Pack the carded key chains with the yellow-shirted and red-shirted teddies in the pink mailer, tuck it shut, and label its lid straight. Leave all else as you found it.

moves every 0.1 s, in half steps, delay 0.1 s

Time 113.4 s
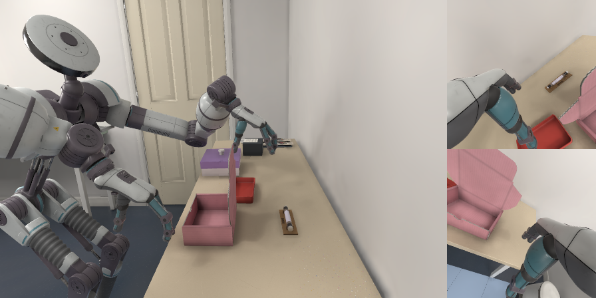C517 R445594410500600500597500476119t521486652i530630654m506630655e331484365 L525576508500600499403500524119t521513652i530370654m506370654e463582606

hold
R500496500e497504496 L500496500
R500486500e490510490 L500484500e496500489
R500472500e485508487 L500470500e494496481
R500460500e485496489 L500460500e491486477
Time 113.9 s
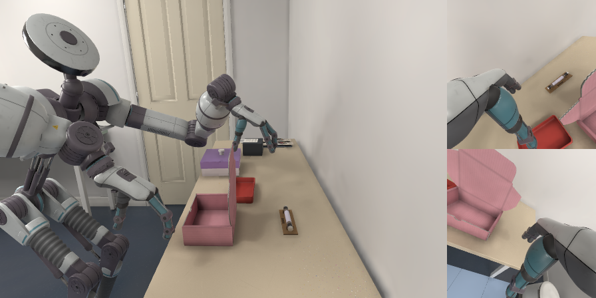C517 R445593410500600500597500476119t521486652i530630654m506630655e331485364 L525574508500600499403500524119t521513652i530370654m506370654e462582605

R500450500e486484491 L500448498500500498500e494474479
R500444500500500498500e485476495 L500442500e494466479
R500446500e487472497 L498446500e494464483
R500452500e493468497 L500450500e495462487
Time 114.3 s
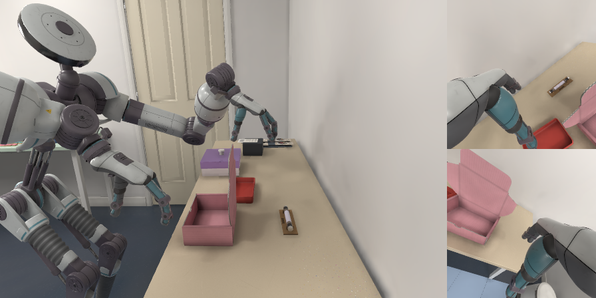C517 R445582410501600500597499476119t521486652i530630654m506630655e327482362 L525563508501600499403501524119t521513652i530370654m506370654e461577601

R500456500e496466499 L500456500e494464489
R502458500e498466498 L500458500e492464491
R500456500e498462498 L500456500e492460491
R500452500e496458501 L500452500e492458491
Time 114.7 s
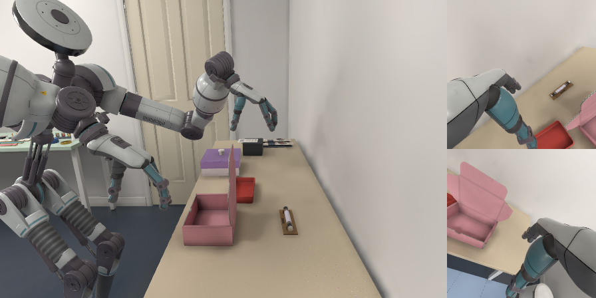C517 R445572410501600500597499476119t521486652i530630654m506630655e326475362 L525553508501600499403501524119t521513652i530370654m506370654e460569598

R500454500e496458501 L500454500e492458491
R500456500e498458500 L500456500e490460492
R500456500e498456502 L500456500e488460492
R500456500e498454502 L500456500e489458494
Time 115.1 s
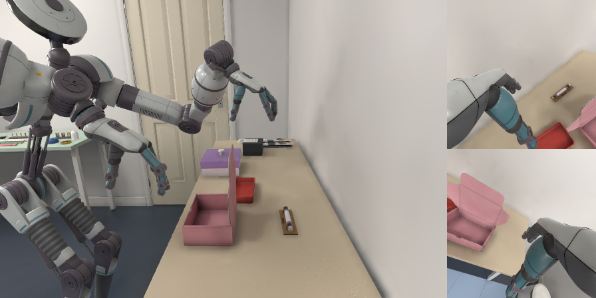C517 R445563410501600500597499477119t521486652i530630654m506630655e325467362 L525543508501600499403501524119t521513652i530370654m506370654e458561596

R500458500e499454504 L498460500e486460493
R500460500e501452504 L500460500e484462491
R500464500e503450504 L500464498e482462489
R498474500e507452505 L500476500e476466493
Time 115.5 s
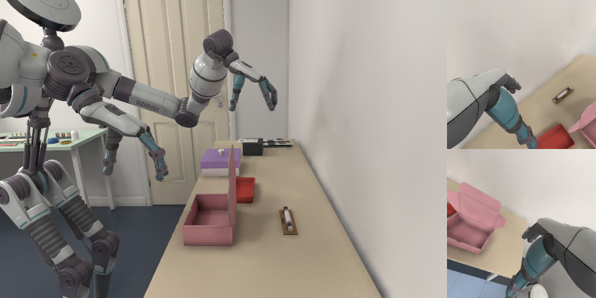C517 R445554410501600500597499476119t521486652i530630654m506630655e325457363 L525534508501600499403501524119t521513652i530370654m506370654e456552594

R500486500e511462504 Le476480493
R500500500500500502500e508484500 L502504500500500502500
R498508500 L500512500
hold
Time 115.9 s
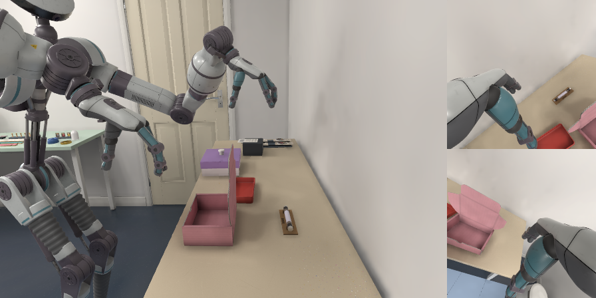C517 R444552410500600500597501476119t521486652i530630654m506630655e328449363 L525534508500600499403500524119t521513652i530370654m506370654e451548593

hold
hold
hold
B500502499
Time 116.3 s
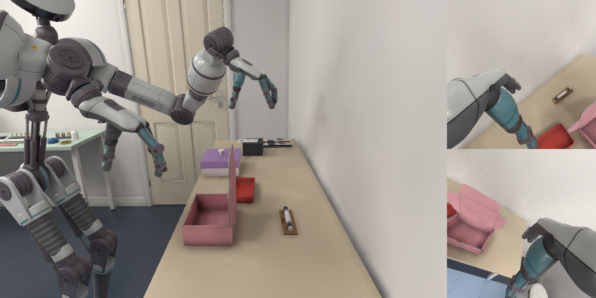C517 R445552410500600500597500476119t521486652i530630654m506630655e327450363 L525534508500600499403500524119t521513652i530370654m506370654e451548593

B501506497
L502498500 B502511494
B503515492
B503519490
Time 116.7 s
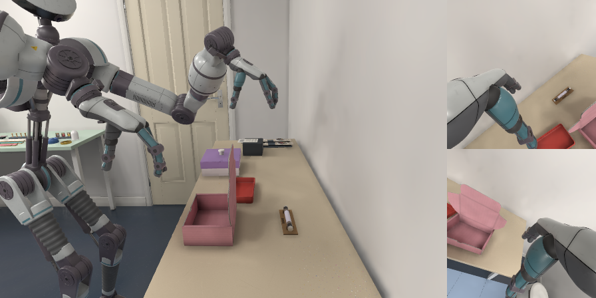C517 R444552411500600501597500475119t521486652i530630654m506630655e327450365 L526533508500600499403500525119t521513652i530370654m506370654e453548594

B504523488
B505527486
B506530484
B506533482
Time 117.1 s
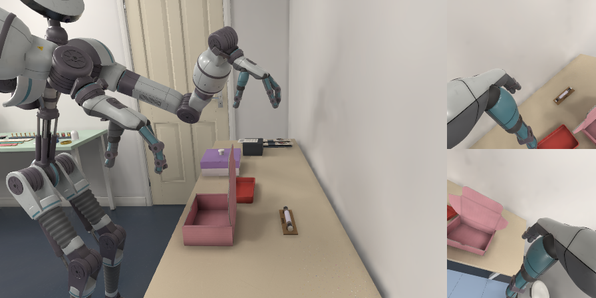C517 R444552416500600501596500472119t521486652i530630654m506630655e325450373 L529533510500600499404500529119t521513652i530370654m506370654e459548598

B506535481
B507537480
B507538480
B507539479
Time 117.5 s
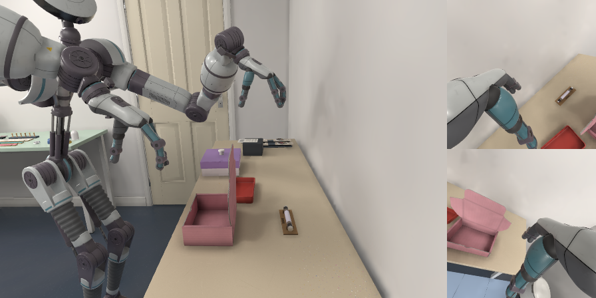C517 R444552423500600500594500467119t521486652i530630654m506630655e323450387 L534533512500600499406500534119t521513652i530370654m506370654e468548604

B507540479
B508541478
B508540479
B507539479
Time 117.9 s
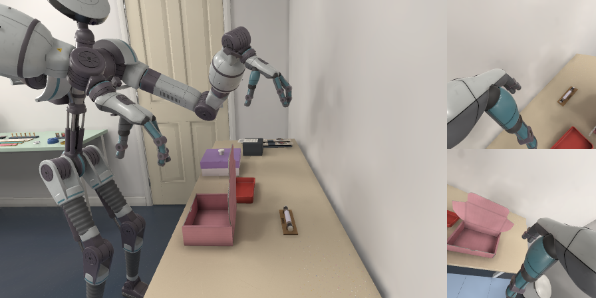C517 R444552430500600501592500462119t521486652i530630654m506630655e321450402 L539533514500600499408500539119t521513652i530370654m506370654e479548610

B507537481
B507535481
B506532483
B505530484
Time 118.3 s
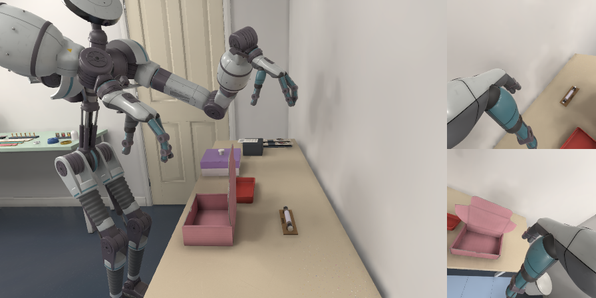C517 R445552438500600500590500456119t521486652i530630654m506630655e321450416 L545533516500600499411500545119t521513652i530370654m506370654e490548615

B505526486
B504523487
B503519490
B502515492
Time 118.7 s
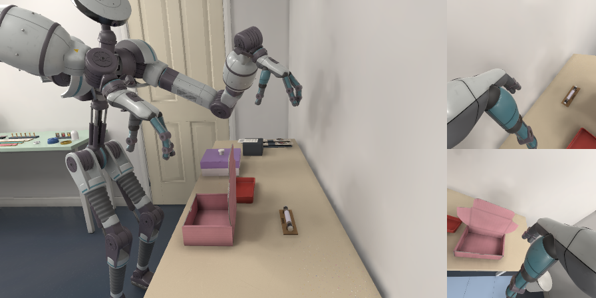C517 R446552443500600500588500452119t521486652i530630654m506630655e320450427 L549533517500600499412500548119t521513652i530370654m506370654e499548618

B502511495
B501506497
hold
hold
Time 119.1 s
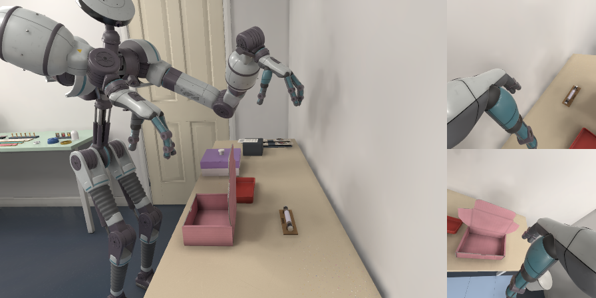C517 R447552445500600500587500451119t521486652i530630654m506630655e321450432 L550533518500600499413500549119t521513652i530370654m506370654e502548620

hold
hold
hold
hold
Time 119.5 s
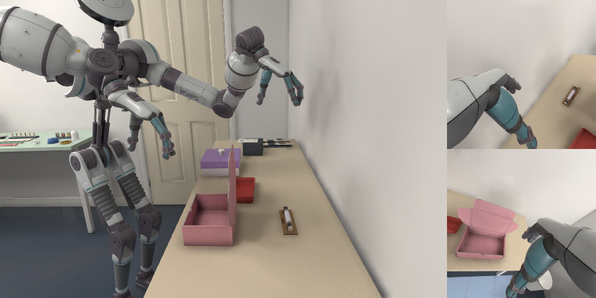C517 R446552445500600500587500451119t521486652i530630654m506630655e321450431 L550533518500600499413500549119t521513652i530370654m506370654e502548619

L512516551500510498500t500498501i500502501m500503500
L522530598502520498500t500494501i500506501m500506500
L529540631502524498500t500491501i500509501m500509500
L529536631502524498500t500490501i500510500m500511500
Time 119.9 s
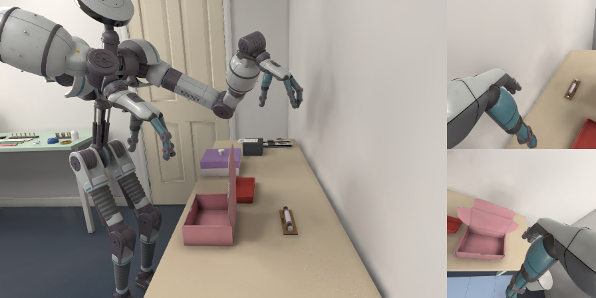C517 R446552445500600501587500451119t521486652i530630654m506630655e321450431 L552537530501600500418501557115t522509653i530375655m506374654e501551629

L528538629502524498500t500490500i500510500m500511500
L527538623502524498500t500489500i500510500m500511500
L527538621504524497500t500489500i500510500m500511500
L529538623504524497500t500489500i500510500m500511500
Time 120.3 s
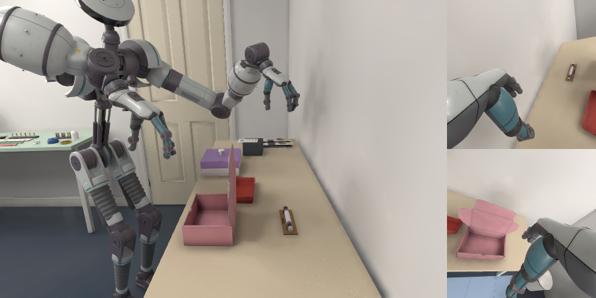C517 R446552445500600501587500451119t521486652i530630654m506630655e320450432 L558545556504600500429503570088t522496653i530388655m506388654e496555656

L530538625502524498500i500504500m500502500
L528540627502524498500t500501500i500499500m500501500
L528538625502524498500t500501500i500501500m500502500
L528538625502524498500t500497500i500503500m500502500
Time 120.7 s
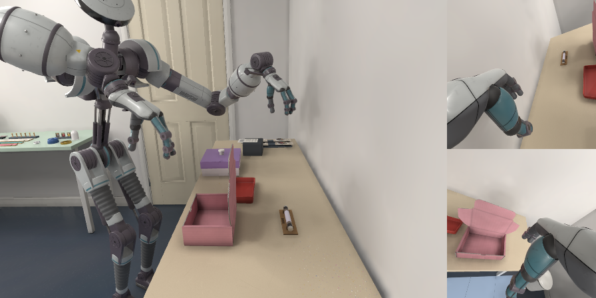C517 R446552445500600501587500451119t521486652i530630654m506630655e320450431 L564553582507600501443503582076t522489653i530393655m506393654e488555679

L527538623504522499500t500483499i500511499m500505499
L527540623504522499500t500499500i500501500m500501500
L528538625504524497500t500502500i500499500
L528538625502524498500
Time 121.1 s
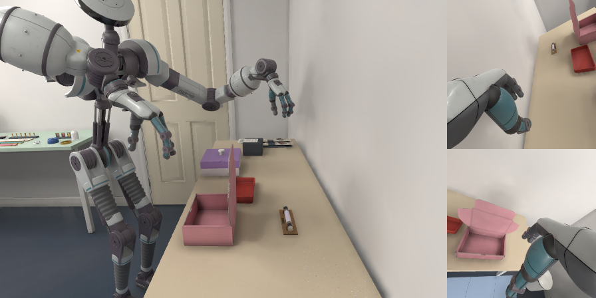C517 R446552445500600501587500451119t521486652i530630654m506630655e320450432 L569561607509600501457503590064t522482653i530399655m506397654e479551698

L528538625502524498500t500503500e467486548
L529538623504524497500
L529540623504524497500
L529538623504524497500
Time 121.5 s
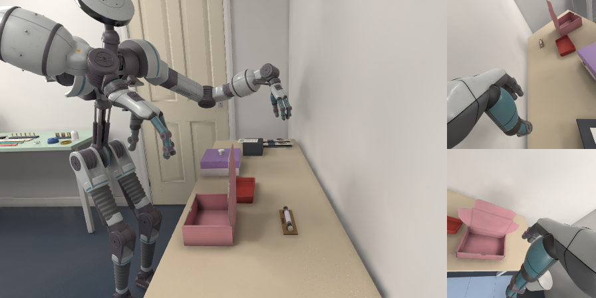C517 R446552445500600501587500451119t521486652i530630654m506630655e320450432 L575568633512599500474503596070t522487653i530397655m506397654e472548709

L528538625504524497500
L526538625504524497500
L527540623504524497500
L526548617504524497500
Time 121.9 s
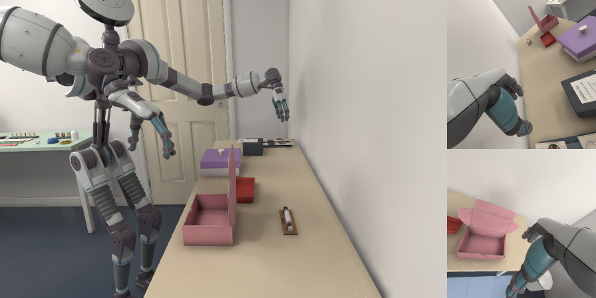C517 R446552445500600501587500451119t521486652i530630654m506630655e320450431 L581576659515599499491503600070t522487653i530397655m506397654e469544713

L523562602504522497500
L518582578505518497500
L511600543505514497500
L505602515504510499500
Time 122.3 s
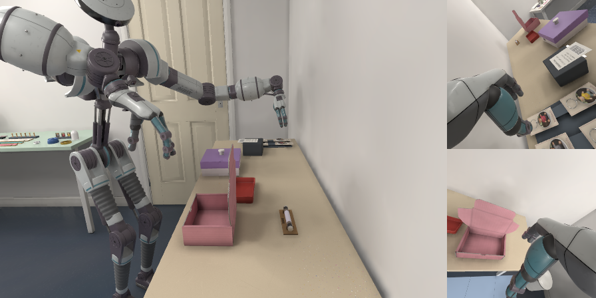C517 R446552445500600500587500451119t521486652i530630654m506630655e321450432 L585590678517598498505502600070t522487653i530397655m506397654e472543712

L500570500
hold
hold
hold
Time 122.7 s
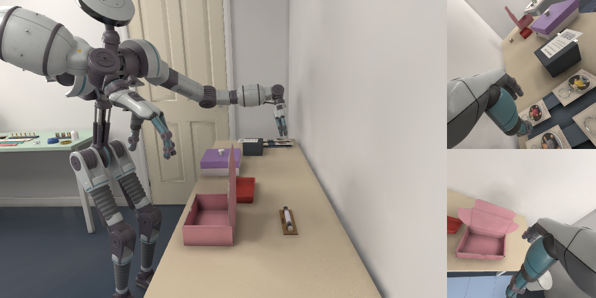C517 R447552445500600500587500451119t521486652i530630654m506630655e321450432 L585602679517599498509501600070t522487653i530397655m506397654e473548708

hold
hold
L502502498
hold
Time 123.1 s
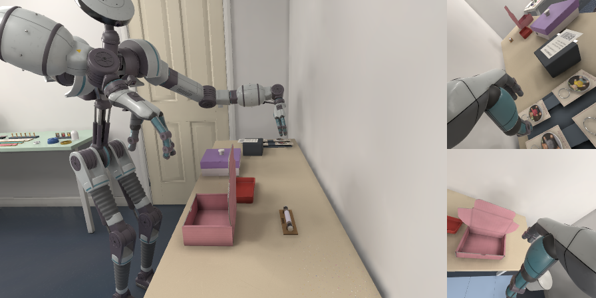C517 R446552445500600500587500451119t521486652i530630654m506630655e321450432 L585602679517599498508500600070t522487653i530397655m506397654e473547708

hold
hold
L504524499500506510500
L508548500500510520500
L512562498501510524500
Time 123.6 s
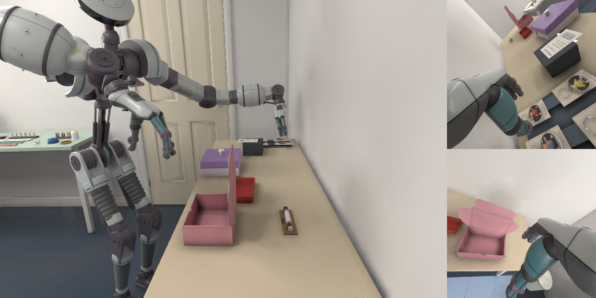C517 R446552445500600500587500451119t521486652i530630654m506630655e321450432 L585603679515599498510500600070t522487653i530397655m506397654e474547706

L511558496502508522500
L505552495501504514500
L500544498
L496536503502500502500
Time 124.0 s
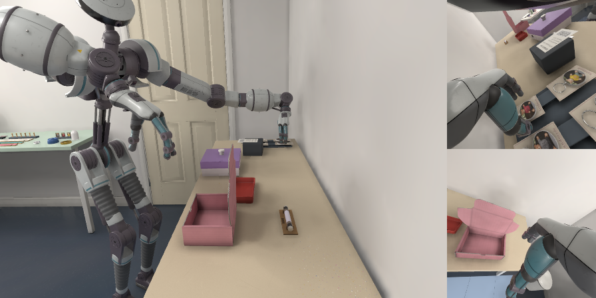C517 R447552445500600500587500451119t521486652i530630654m506630655e321450432 L587615678500600497515503599070t522487653i530397655m506397654e487545691

L500524502
L502514500
hold
hold
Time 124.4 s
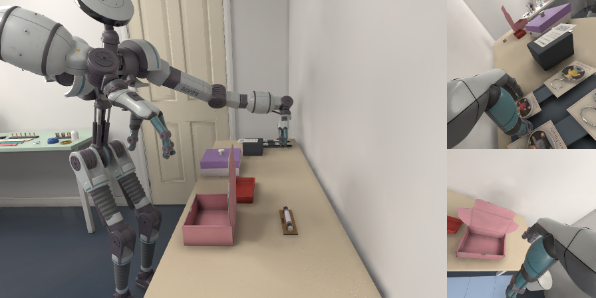C517 R446552445500600500587500451119t521486652i530630654m506630655e321450432 L586620678500600498515502599070t522487653i530397655m506397654e489545688

Lt498500500
hold
L500506500
L500504500t499498500i500502500m500502500
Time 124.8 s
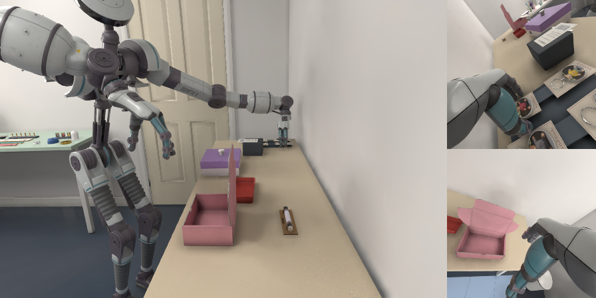C517 R446552445500600500587500451119t521486652i530630654m506630655e321450432 L586620678500600499515501599070t522487653i530397655m506397654e489546688

Lt499495500i500505500m500505500
Lt499492500i500509500m500508500
Lt499490500i500505500m500505500
Lt499496500i500505500m500505500
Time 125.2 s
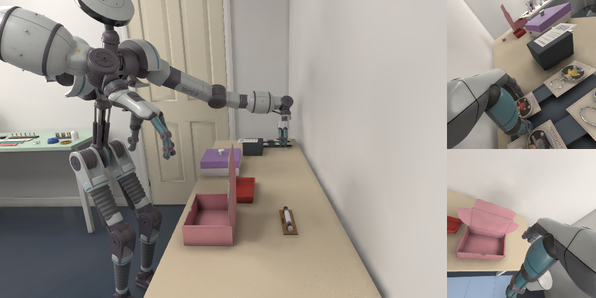C517 R446552445500600500587500451119t521486652i530630654m506630655e321450432 L586620679500600499515501599064t522485653i530402655m506401655e489546689

Lt500496500i500504500m500504500
Lt500501500i500501500m499500500
Lt500497500i500501500m500500499
Lt500494499i500502499
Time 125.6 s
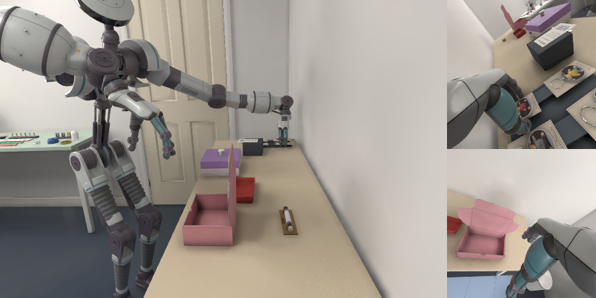C517 R446552445500600500587500451119t521486652i530630654m506630655e321450432 L586620679500600499515501599057t522483653i530406655m506405655e489546689

Lm500501500
Lt500493499i500503499m500502500
Li500503500
hold
hold
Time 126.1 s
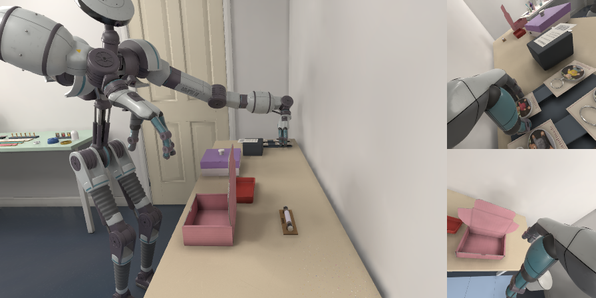C517 R446552445500600500587500451119t521486652i530630654m506630655e321450432 L586620679500600499515501599055t522481653i530406654m506406654e489546689

L500500498m500502500
L500494498t500493500
L500486498
L500478498
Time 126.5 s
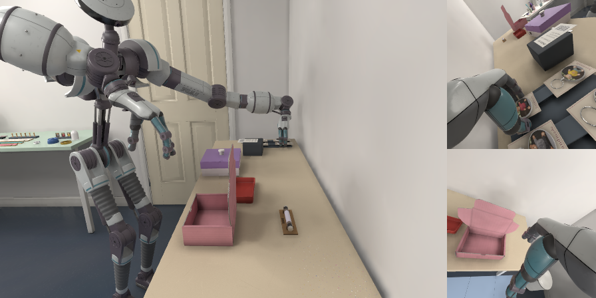C517 R446552445500600500587500451119t521486652i530630654m506630655e321450432 L586619678500600498515502599055t521481653i530406654m506406654e489546689

L500464500
L500444500
L500414502
L498388498
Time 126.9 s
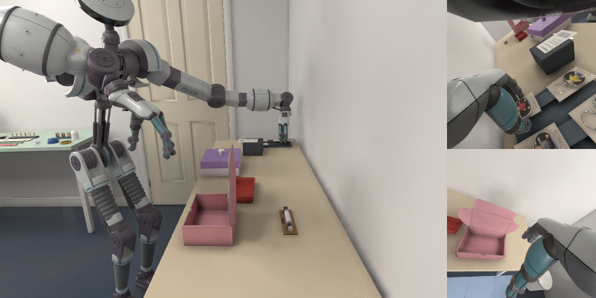C517 R446552445500600500587500451119t521486652i530630654m506630655e321450432 L587612678500600498516502599055t521481653i530406655m506405654e487545692

L489378484e481474547
L476388464
L456422435498500498500
L441454410
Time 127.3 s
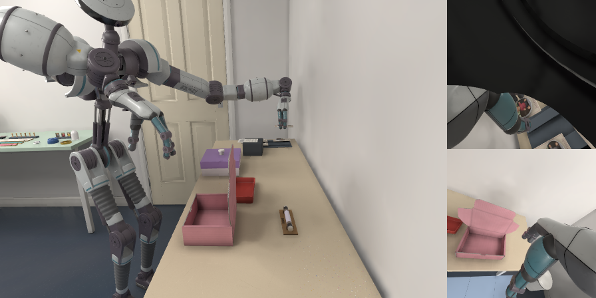C517 R446552445500600500587500451119t521486652i530630654m506630655e321450432 L584589675500600499515501599055t521481653i530406655m506405654e483540701

L429486394498498498500
L429498390498498498500
L428506388497498496500
L429506390
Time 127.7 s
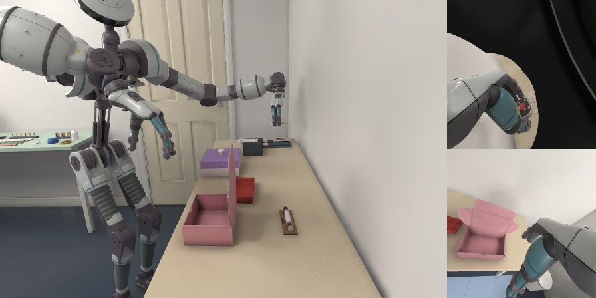C517 R446552445500600500587500451119t521486652i530630654m506630655e321450432 L571583655503600499515501599055t521481653i530406655m506405654e473546709

L426506388498500498500
L429504390497500496500
L429504390
L429504390496498499500
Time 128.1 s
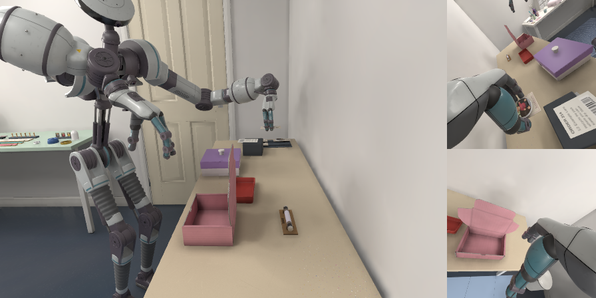C517 R446552445500600500587500451119t521486652i530630654m506630655e321450432 L559583635505600499514500599055t521481653i530406655m506405654e467553710

L428504388497498496500
L426506388
L427504390497500496500
L429502390
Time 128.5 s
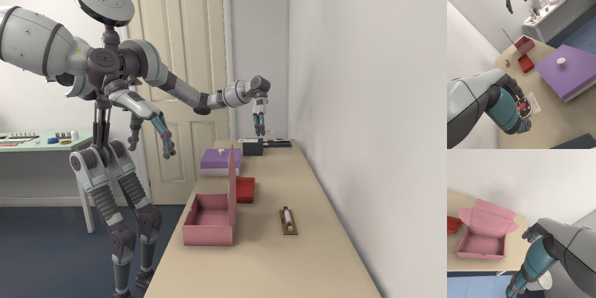C517 R446552445500600500587500451119t521486652i530630654m506630655e321450432 L542584610508600499513500599055t521481653i530406655m506405654e465559706

L429502390497500496500
L431502390497498496500
L429504390
L429502390498500498500e509544435
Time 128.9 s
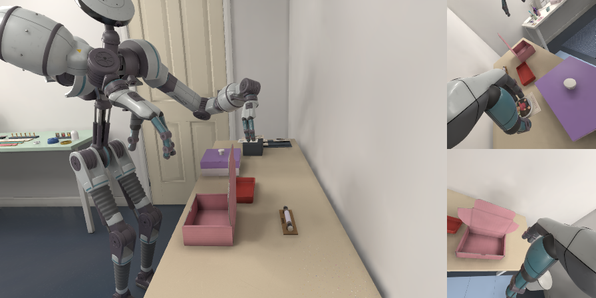C517 R446552445500600500587500451119t521486652i530630654m506630655e321450432 L528584588510599498512500599055t521481653i530406655m506405654e466566698

L427502392499500496500e508546427
L429502392
L429500392497498496500
L429502392497498496500
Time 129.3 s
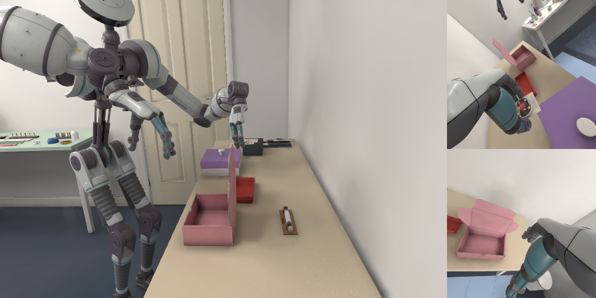C517 R446552445500600500587500451119t521486652i530630654m506630655e321450432 L515585568512599499512500599055t521481653i530406655m506405654e469574684

L427502392499500496500e502540408
L429502390499500496500e500538400
L432502387497500496500e499534394
L440502386497500496500e500530392
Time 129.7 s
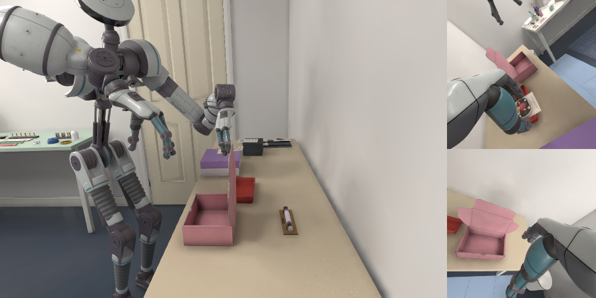C517 R446552445500600500587500451119t521486652i530630654m506630655e321450432 L499585543515599499511500599055t521481653i530406655m506405654e470582665

L451502381499498496500e501524385
L461502377499498496500e500514382
L470504373499500496500e498508382
L478506374497500496500
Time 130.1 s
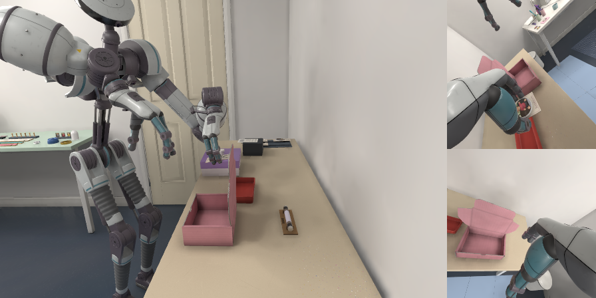C517 R446552445500600500587500451119t521486652i530630654m506630655e321450432 L489585518517599499510500600055t521481653i530406655m506405654e470587641

L484506373497500496500
L486506372497498496500
L488506370499498494500e521464402
L489512374e520460408
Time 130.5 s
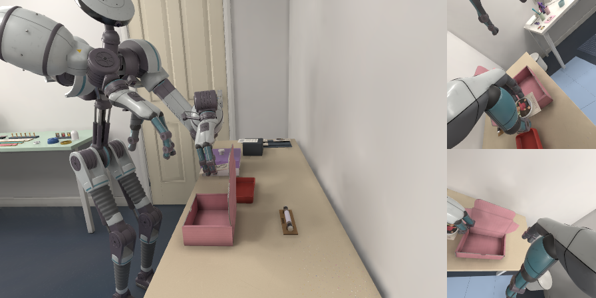C517 R446552445500600500587500451119t521486652i530630654m506630655e321450432 L485586492519598498509500600055t521481653i530406655m506405654e470586616

L495520385497500496500e503470416
L496536399498500498500
L504550420497500496500
L508560439
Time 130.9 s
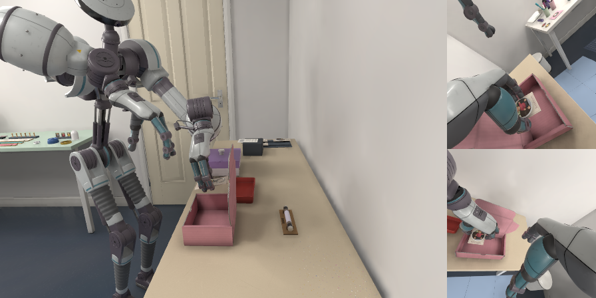C517 R446552445500600500587500451119t521486652i530630654m506630655e321450432 L483591467521598499509499600055t521481653i530406655m506405654e471579598

L508546468
hold
hold
hold
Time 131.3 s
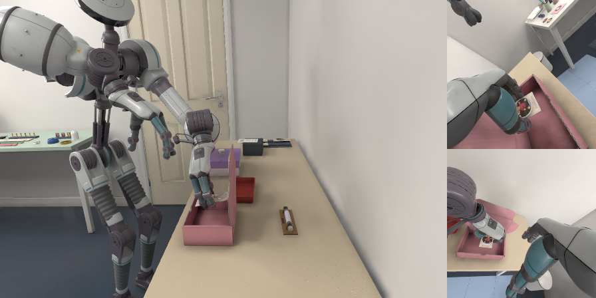C517 R446552445500600500587500451119t521486652i530630654m506630655e321450432 L484599459522597499509499600055t521481653i530406655m506405654e469579592

hold
hold
L502526500
L502550502
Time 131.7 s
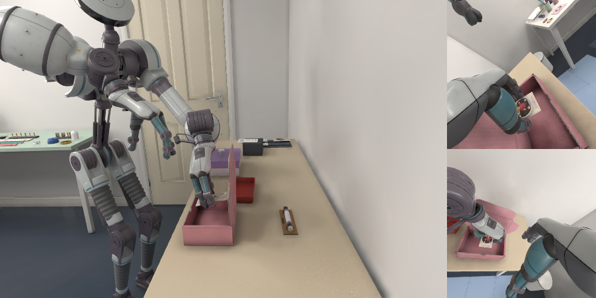C517 R446552445500600500587500451119t521486652i530630654m506630655e321450432 L484599459523597498509500600055t521481653i530406655m506405654e469579593

L500566502
L500560500
L498556500
L498552500t499494499i500504500m500503499
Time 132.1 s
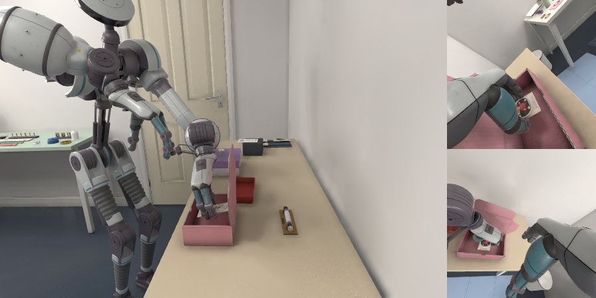C517 R446552445500600500587500451119t521486652i530630654m506630655e321450432 L485608459522597498508500600055t521481653i530406655m506405654e466582595

L500542500
L500528500
L500514502
Lt500495500i500503500m500502500
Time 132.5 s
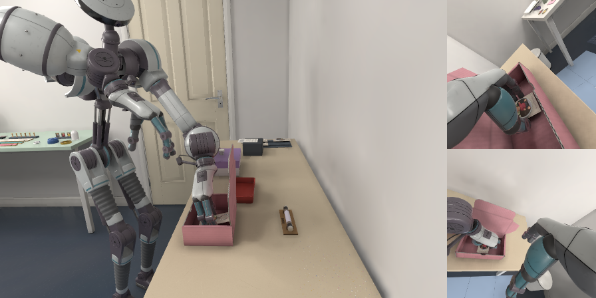C517 R446552445500600500587500451119t521486652i530630654m506630655e321450432 L485619459522597498508500600054t521481653i530406655m506406654e464585596

Lt500498500i500501500m500501500
Lt500501500i500499500m500499500
hold
Lt500501500i500498500m500499500
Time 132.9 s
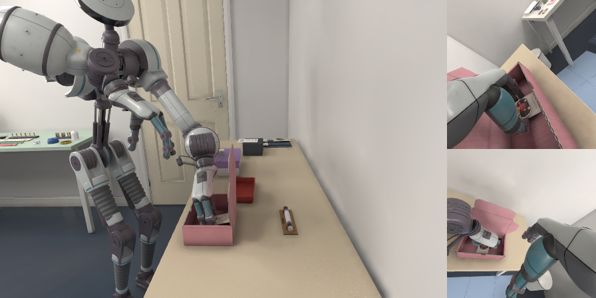C517 R446552445500600500587500451119t521486652i530630654m506630655e321450432 L485619459523597498508500600056t520482653i530406655m506405654e463585597

Lm500498500
Lt500503500i500496500m500497500
Lt500506500i500490500m500493500
Lt501505500i500488500m500494500
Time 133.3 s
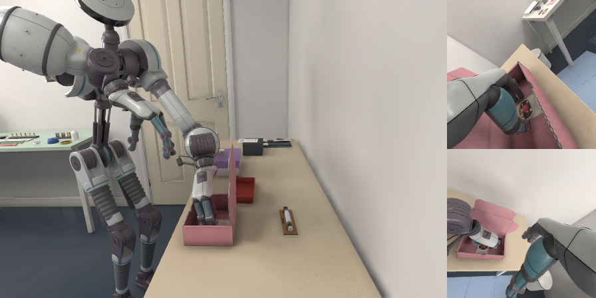C517 R446552445500600500587500451119t521486652i530630654m506630655e321450432 L485619459522597498508500600059t520483653i529405655m506403654e463585597

Lt501503500i501488500
Lt501500500m500498500
hold
hold
